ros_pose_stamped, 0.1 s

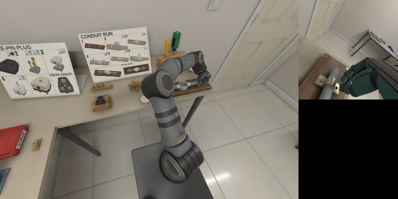R 435 -319 62, 10 -1 -100, -27 -96 -1, 3, tips 13 31 105, 20 47 106, 6 47 106. Base. Head -16 53. Camera 11 139 577, 58 -16 -80, -27 -96 0
pose: {position: {x: 0.4351, y: -0.3191, z: 0.0617}, orientation: {x: -0.990, y: 0.136, z: -0.049, w: 0.001}}
gripper: {position: 0.0034}
thumb: {thumb_x: 0.0127, thumb_y: 0.0311, thumb_z: 0.1050}
index: {index_x: 0.0200, index_y: 0.0474, index_z: 0.1056}
middle: {middle_x: 0.0057, middle_y: 0.0470, middle_z: 0.1056}
base: {forward: 0.0000, left: 0.0000, turn_left: 0.000}
head: {pan: -0.272, tilt: 0.923}

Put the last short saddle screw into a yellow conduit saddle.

pose: {position: {x: 0.4348, y: -0.3190, z: 0.0612}, orientation: {x: -0.990, y: 0.136, z: -0.048, w: -0.001}}
gripper: {position: 0.0009}
thumb: {thumb_x: 0.0127, thumb_y: 0.0320, thumb_z: 0.1046}
index: {index_x: 0.0198, index_y: 0.0473, index_z: 0.1053}
middle: {middle_x: 0.0059, middle_y: 0.0467, middle_z: 0.1051}
base: {forward: -0.0001, left: -0.0002, turn_left: 0.000}
head: {pan: -0.274, tilt: 0.923}
